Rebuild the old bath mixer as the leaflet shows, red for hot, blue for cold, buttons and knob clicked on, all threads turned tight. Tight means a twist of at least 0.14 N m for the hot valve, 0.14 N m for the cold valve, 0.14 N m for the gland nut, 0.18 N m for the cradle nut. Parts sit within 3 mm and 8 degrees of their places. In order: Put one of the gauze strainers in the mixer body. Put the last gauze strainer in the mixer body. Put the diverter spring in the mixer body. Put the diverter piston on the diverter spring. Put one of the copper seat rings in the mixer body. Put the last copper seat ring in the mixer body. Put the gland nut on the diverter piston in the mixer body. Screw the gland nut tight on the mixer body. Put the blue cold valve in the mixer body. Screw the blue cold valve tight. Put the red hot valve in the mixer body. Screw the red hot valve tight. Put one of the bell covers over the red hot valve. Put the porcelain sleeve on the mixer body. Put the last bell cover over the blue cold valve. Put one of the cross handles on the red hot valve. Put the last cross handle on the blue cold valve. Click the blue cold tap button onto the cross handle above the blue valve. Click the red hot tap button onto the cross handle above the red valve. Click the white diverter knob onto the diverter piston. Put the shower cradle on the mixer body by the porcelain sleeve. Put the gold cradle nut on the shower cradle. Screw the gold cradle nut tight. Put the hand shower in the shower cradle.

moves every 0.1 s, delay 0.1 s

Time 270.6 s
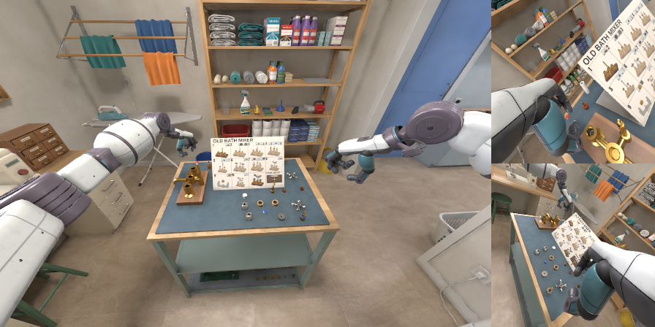C536 R583590354500600500436500577014t524534633i526583635m509555593e671544247 L422619444500600501458501409016t525468634i525416635m508445593e387571310

L500474501
L500484500
L500491501
L500496500
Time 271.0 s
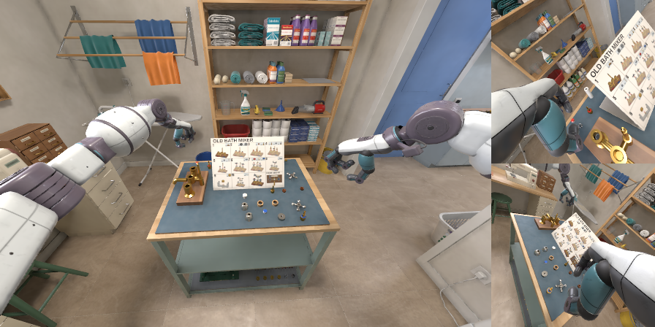C536 R583590354500600500436500577014t524534633i526583635m509555593e671544247 L421608444500600500458501409016t525468634i525416635m508445593e387566311

hold
hold
hold
B504498499
B513494496
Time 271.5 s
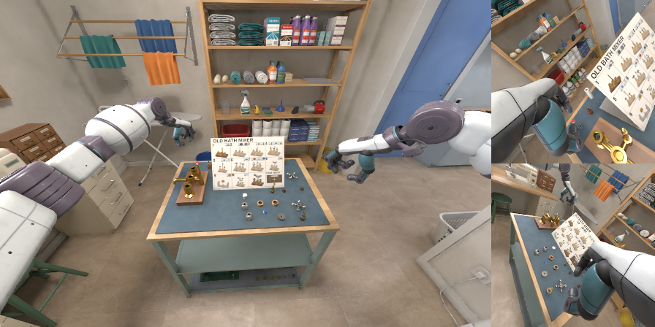C536 R583590354500600500436500577014t524534633i526583635m509555593e671544247 L421606444500600500458500409016t525468634i525416635m508445593e387566311

B525489493
B536484490
B546479487
B555475484
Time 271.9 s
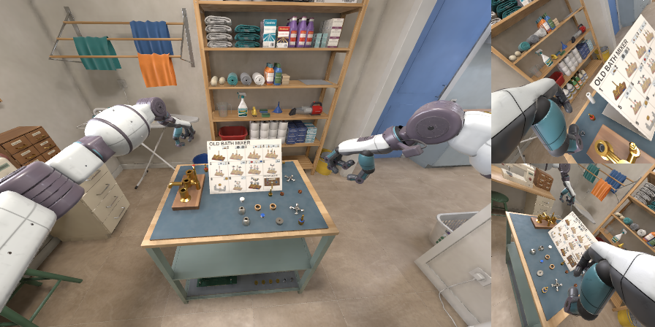C536 R583589354500600501436500577014t524534633i526583635m509555593e672545249 L421606445501600501458501409016t525468634i525416635m508445593e387566313

B560473483
B562472482
B562472482
B559473483
